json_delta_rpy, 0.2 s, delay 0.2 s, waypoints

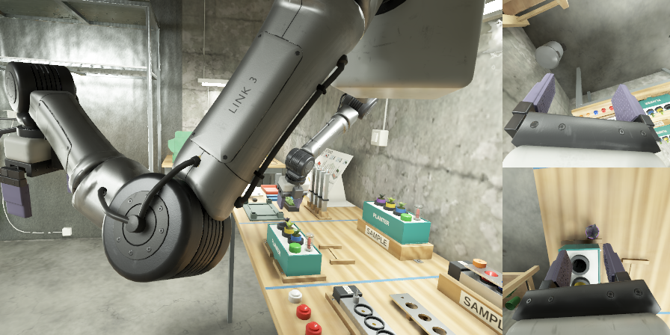R 302 -416 1031, 26 -30 -92, -75 -67 1, 52. L 495 294 1194, 8 -7 -99, 10 -99 7, 94. Base. Camera -4 612 1345, 40 -90 -18, -91 -41 4

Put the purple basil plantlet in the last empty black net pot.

{"right": {"position": {"x": 10.7, "y": -32.8, "z": -28.2}, "rotation": {"roll": 0.3, "pitch": -0.2, "yaw": -6.7}}, "left": {"position": {"x": -0.1, "y": 0.3, "z": 0.1}}, "base": {"forward": 0.0, "left": -0.1, "turn_left": 0.0}}
